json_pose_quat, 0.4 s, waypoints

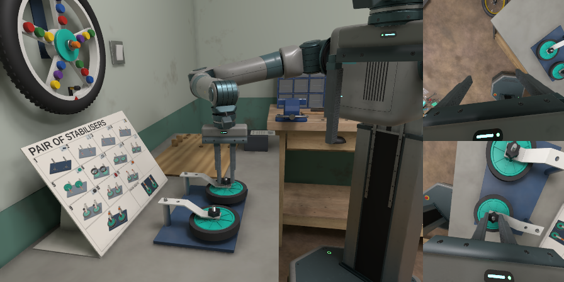R 549 -142 78, 1 0 -100, 80 -60 0, 28. L 563 301 304, 0 0 -100, 26 -97 0, 128. Base. Camera 978 519 442, -48 -83 -29, -86 51 -4
{"right": {"position": [0.549, -0.142, 0.078], "rotation": [0.001, 0.896, 0.445, 0.003], "gripper": 0.028}, "left": {"position": [0.563, 0.301, 0.304], "rotation": [0.001, -0.992, -0.130, -0.001], "gripper": 0.128}, "base": [0.000, 0.000, 0.000]}

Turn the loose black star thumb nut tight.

{"right": {"position": [0.548, -0.142, 0.077], "rotation": [0.002, 0.998, -0.063, 0.001], "gripper": 0.000}, "left": {"position": [0.562, 0.300, 0.304], "rotation": [0.002, -0.992, -0.130, -0.001]}}
